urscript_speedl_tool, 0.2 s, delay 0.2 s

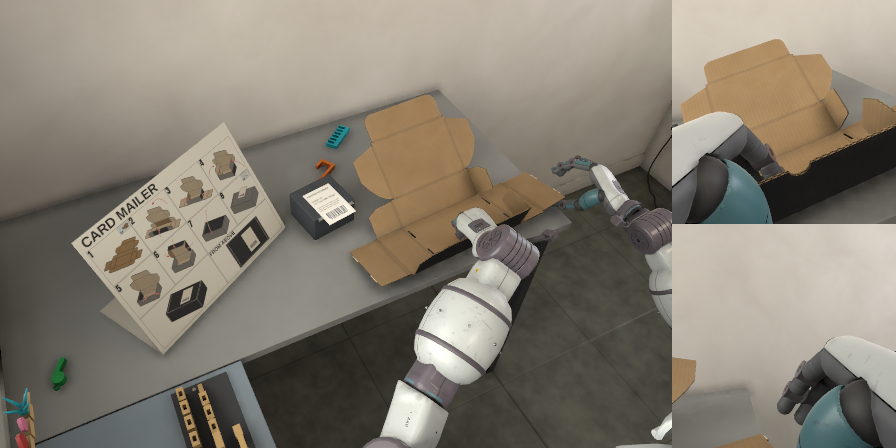R 563 1034 1044, -65 58 48, 14 -53 84, 60, tips 21 17 153, 30 98 155, 6 98 154. L 320 1021 840, 17 95 28, 45 17 -87, 28, tips 21 -34 153, 30 -82 155, 6 -83 155. Base. Camera 1081, 0 75 66, 100 0 0

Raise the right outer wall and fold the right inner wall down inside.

speedl(in_tool([0.000, 0.000, 0.000, 0.00, 0.00, 0.00]), a=5) # right
rq_move(126) # right
set_thumb([0.000, 0.000, 0.000]) # right
set_index([0.000, 0.000, 0.000]) # right
set_middle([0.000, 0.000, 0.000]) # right
speedl(in_tool([0.010, -0.011, 0.001, -0.29, -0.06, -0.07]), a=5) # left
rq_move(181) # left
set_thumb([0.000, 0.007, 0.000]) # left
set_index([0.000, -0.008, 0.000]) # left
set_middle([0.000, -0.007, 0.000]) # left
set_base([0.000, 0.000, 0.00])
